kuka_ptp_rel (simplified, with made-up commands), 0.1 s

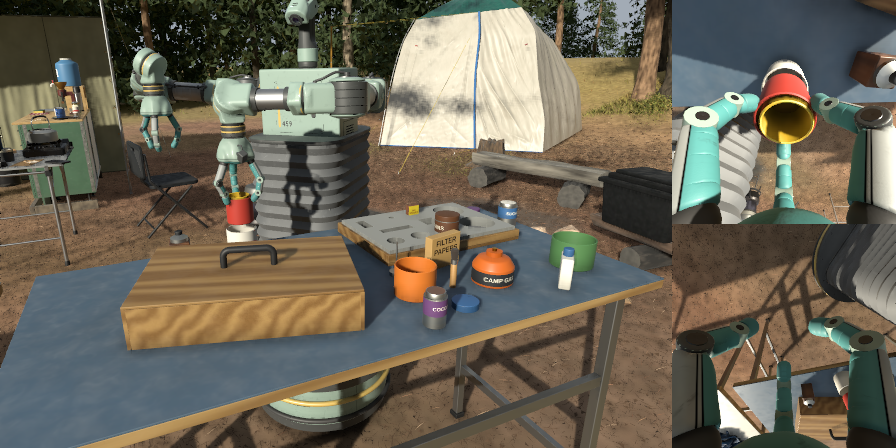R joints 104 83 -82 133 -122 132 94, 303 -385 238, 0 0 -100, 0 100 0, 60, tips 0 -38 146, 33 19 147, -33 19 147. L joints 93 14 -91 95 -123 109 30, 481 5 153, 0 1 -100, 96 -27 0, 61, tips 0 39 146, 32 -18 146, -34 -20 146. Torso joints 353. Base. Camera 1466 670 462, -88 -36 -32, -37 93 -2

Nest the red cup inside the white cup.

R: GRIP(59.9)
L: PTP_REL {A1 -0.65, A2 -0.08, A3 -0.26, A4 -0.13, A5 -0.40, A6 -0.52, A7 0.23}
L: GRIP(46.2)
